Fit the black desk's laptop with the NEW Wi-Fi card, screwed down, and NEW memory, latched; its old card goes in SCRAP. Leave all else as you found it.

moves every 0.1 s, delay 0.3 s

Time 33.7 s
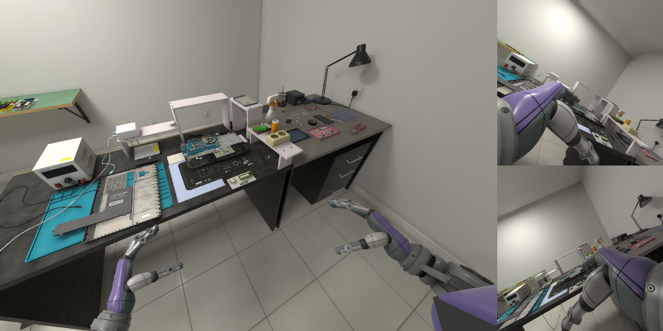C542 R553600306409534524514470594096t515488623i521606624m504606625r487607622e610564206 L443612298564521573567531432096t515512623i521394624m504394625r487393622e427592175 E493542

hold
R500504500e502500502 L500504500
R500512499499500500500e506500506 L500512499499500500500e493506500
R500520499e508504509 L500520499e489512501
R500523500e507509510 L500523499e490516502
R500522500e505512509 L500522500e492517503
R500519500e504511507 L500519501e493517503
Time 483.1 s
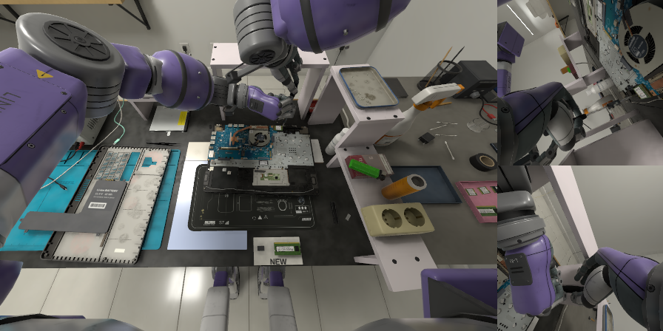C563 R526575351558581504494499600022t515528624i523565626m506566625r490540566e559500302 L529591351587515547452505587000t516461606i518444609m507455562r490457556e438538308 E500563

R505502497499456500500e559518470
R505502498499456500500e550515468
R505502499499457500500e541513469
R505502500499465500500e526511478
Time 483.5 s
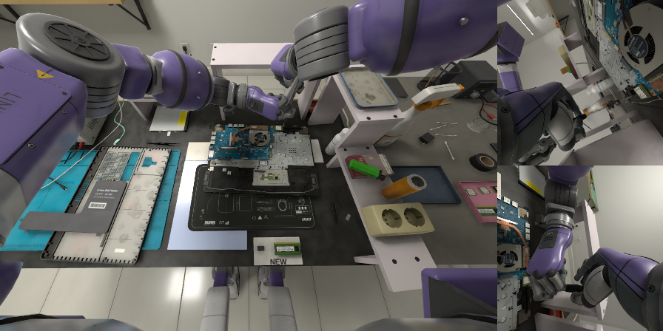C563 R526576350547581535441500581022t515528624i523565626m506566625r490540566e583502294 L529591351587515547452505587000t516461606i518444609m507455562r490457556e438538308 E500563

R504501501499475500500e515504486
R502500502499487500500e506501494
R501500502
hold
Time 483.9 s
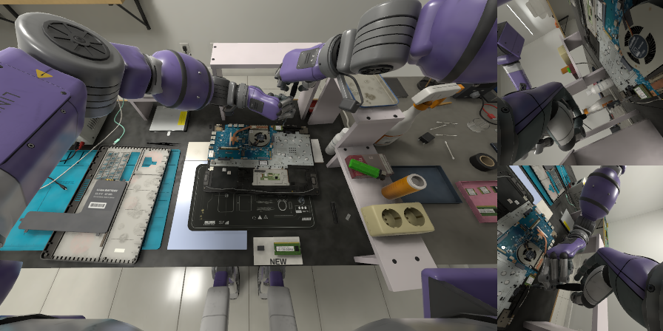C563 R526576350517581556404501528022t515528624i523565626m506566625r490540566e600508281 L529591351587515547452505587000t516461606i518444609m507455562r490457556e438538308 E500563

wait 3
R500501501
hold
hold
R502501499
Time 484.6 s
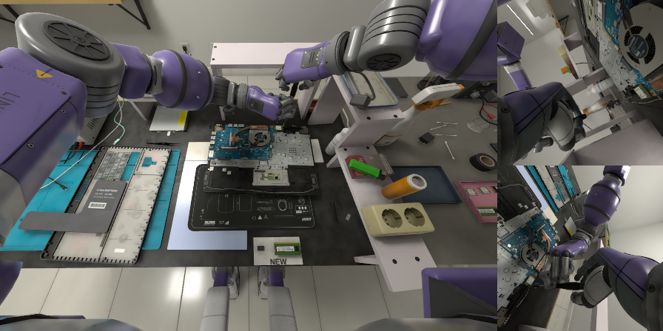C563 R527576350513582556402501521022t515528624i523565626m506566625r490540566e601508280 L529591351587515547452505587000t516461606i518444609m507455562r490457556e438538308 E500563

R503502498
hold
Lt507475481i508528474
hold
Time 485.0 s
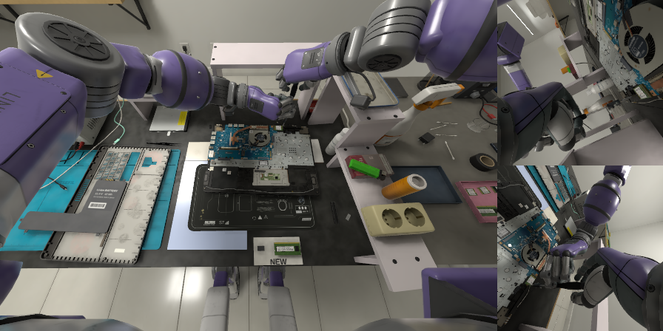C563 R527576350513582556402501521022t515528624i523565626m506566625r490540566e602508280 L529591351587515547452505587000t516461606i518444609m507455562r490457556e438538308 E500563

hold
Rt500505500i500495500m500495500
hold
Ri500494500m500495500
Rt500504500i500499500m500495500
Rt500504500m500496500
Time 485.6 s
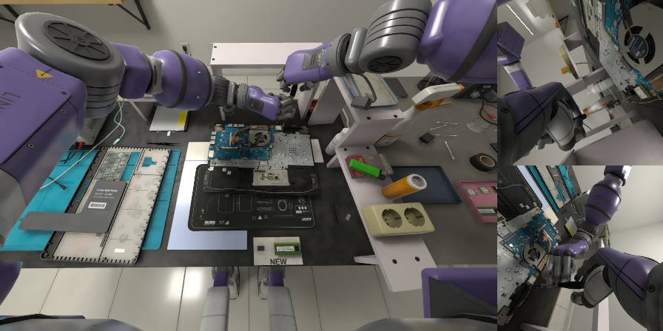C563 R527576349513582556402501521020t515529624i523564626m506565625r490540566e602509279 L529591351587515547452505587000t516461606i518444609m507455562r490457556e438538308 E500563

Rt500504500m500497500
Rt500505498i500494498m500498498
Rt501513495i499489497m499494497r500500497
Rt502521491i498485495m499491495
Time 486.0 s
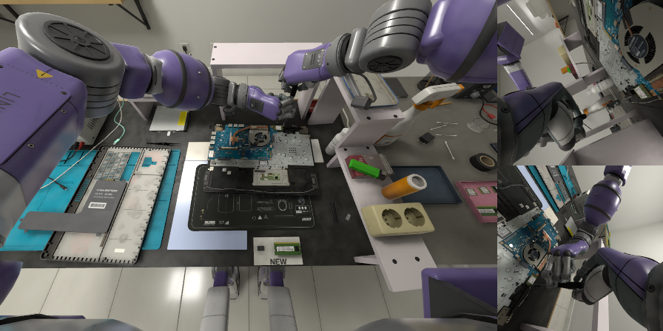C563 R527576349513582556402501521011t515534624i524561626m506558625r490540566e602509279 L529591351587515547452505587000t516461606i518444609m507455562r490457556e438538308 E500563

R500500500t502521491r500500497
Rt503522491i497485495m500492497r500500497
hold
Rr500500497
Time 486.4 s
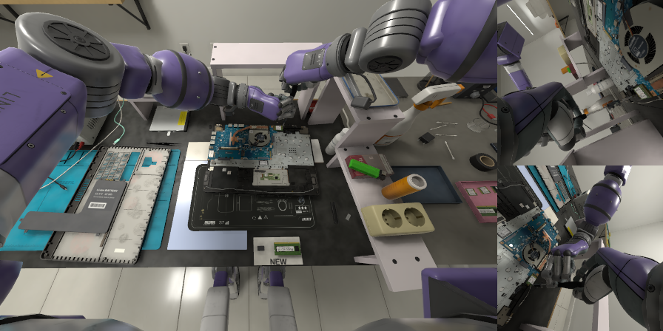C563 R527576349513582556402501521005t515537623i524560626m506555624r490541564e602509279 L529591351587515547452505587000t516461606i518444609m507455562r490457556e438538308 E500563

Rr500500497
hold
R500501500t502519492i497487495m499495497r500501497 Lt504486492i504517489
R500503500t502518493 Lt500500499i500501500
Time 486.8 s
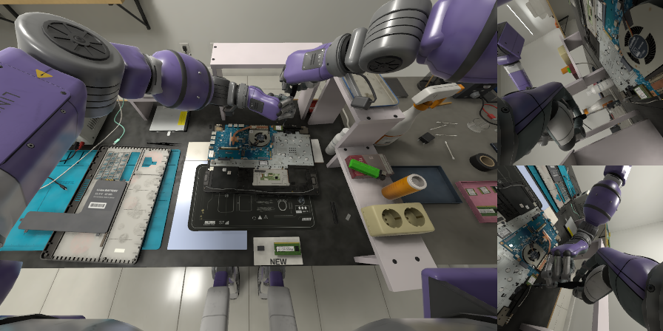C563 R527576349513582556402501521004t515537624i525559626m506554624r490541561e602509279 L529591351587515547452505587000t516461606i518444609m507455562r490457556e438538308 E500563

R501504500500500500500t502517493m500496497 Lt500501500i500499500
Rt503519492m500495497r500501499 Lt500501500i500498500
Rt504522491i497486495m500494497 Lt500502500i500498499
Rt505523490r499501499 Lt500503500i500498499
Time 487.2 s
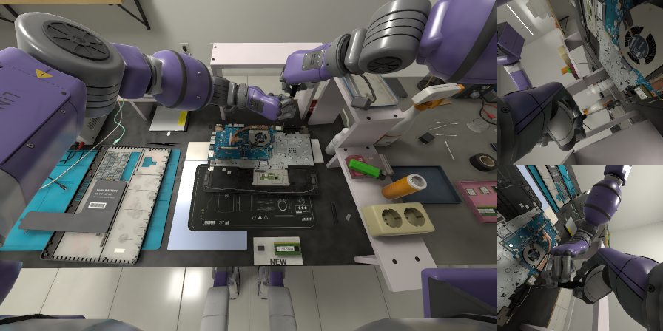C563 R527576349513581557402501521004t515537624i524559626m505554624r490541557e602509279 L529591351587515547452505587000t516462606i518444609m507455562r490457556e438538308 E500563

Lt501507501i499493499m500501504r500502504
Rr500501500 Li499493499m500501506r500503506e505495501
L501500500i499496499m500500507r500503507e509492502
R500503502 L501498500t501501500i500500499m500500506r500501505e507492502
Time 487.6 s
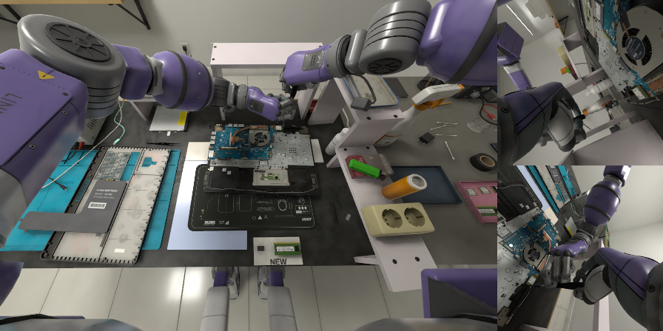C563 R527576349513581557402501521004t513537623i524558625m506554624r490542556e602509279 L529592351587515547452504587001t516464605i518441609m507455562r490457556e438538308 E500563

R500504504 L499497499i500502500m500500505r500500504
R500505504 L499496499500498500500m500501504
R500505502 L500498500500492500500
Rt507523490i497485494 L501500500500485499500
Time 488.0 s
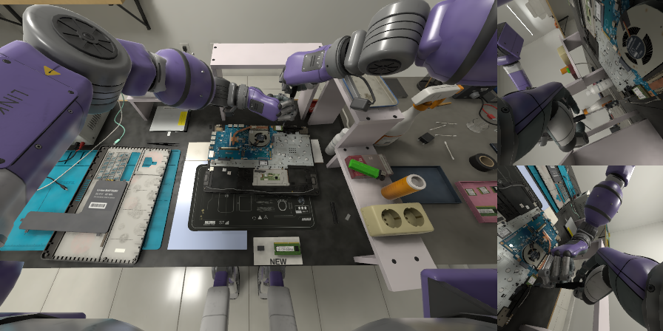C563 R527577350512581557402501521004t513537623i524559626m506554624r490543556e602509280 L529592351587515547452504587009t517470606i517435608m507456570r490460563e440536308 E500563

L501500500500478499500
L501500500500476500500
L501500499499479500500
L501501499499482500500
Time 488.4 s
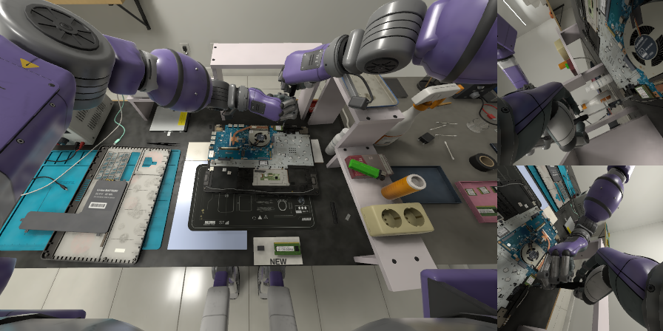C563 R527577350512581557402501521004t513537623i524558625m506554624r490543556e602509280 L529591352581514558441505581008t517469606i518436608m507457574r490460566e435534308 E500563

L501500500500483500500
L500500500501485500500
L500500499501489500500
L501500500500490500500e503506499
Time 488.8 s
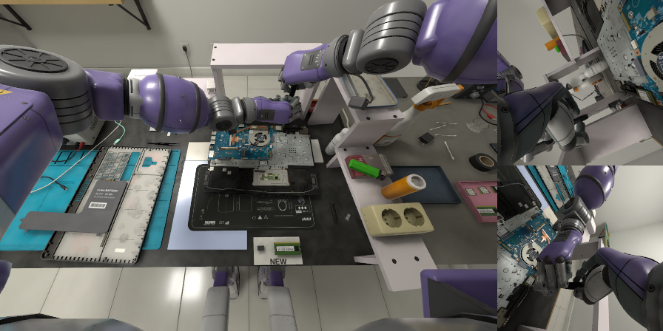C563 R527577350512581557402501520004t513537623i524558625m506554624r490543556e602509280 L529591352558515580419506558008t517469606i518436608m507457574r490460566e423545303 E500563

Rt508523490m500494498 L501500501500489500500
L500501501500488500500
L501501502500485500500
L502500501500478500500
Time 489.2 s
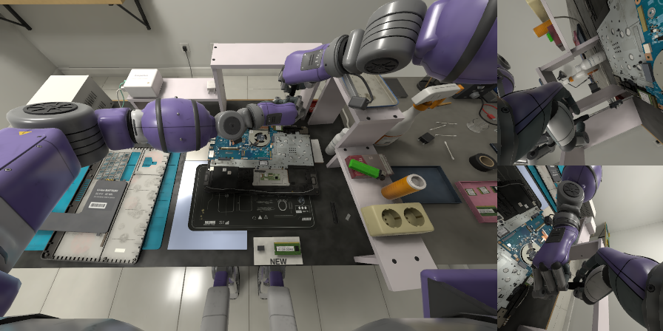C563 R527577350512581557402501521004t513537623i524558625m506554624r490543556e602509280 L529590352542515590409506542008t517469606i518436608m507457574r490460566e420558297 E500563

L502501501500472500500
Rt508522491m500495497 L502502501500470500500e538513503
L502501501500471500500
L502500501500475500500
